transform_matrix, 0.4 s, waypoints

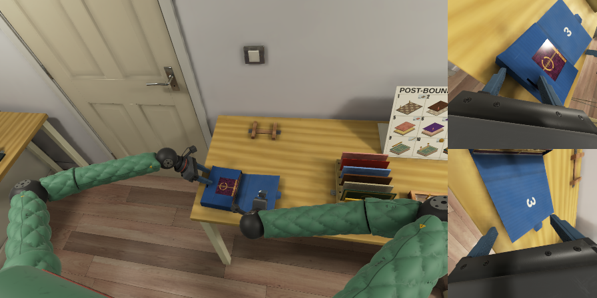R 619 -110 58, 67 2 -74, 74 2 67, 110. L 719 159 43, 17 -65 -74, -85 -48 22, 67. Base. Camera 147 -259 1098, 54 29 -79, 28 -95 -16
right matrix: -0.028 0.745 0.667 0.619 1.000 0.023 0.016 -0.110 -0.003 0.667 -0.745 0.058; gripper: 0.110
left matrix: 0.496 -0.852 0.168 0.719 -0.597 -0.475 -0.647 0.159 0.630 0.221 -0.744 0.043; gripper: 0.067
base: 0.000 0.000 0.000

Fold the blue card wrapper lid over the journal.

right matrix: -0.028 0.744 0.667 0.626 1.000 0.023 0.016 -0.110 -0.003 0.667 -0.745 0.058
left matrix: 0.495 -0.853 0.165 0.719 -0.602 -0.474 -0.642 0.159 0.626 0.218 -0.748 0.039; gripper: 0.066
base: 0.000 0.001 -0.001
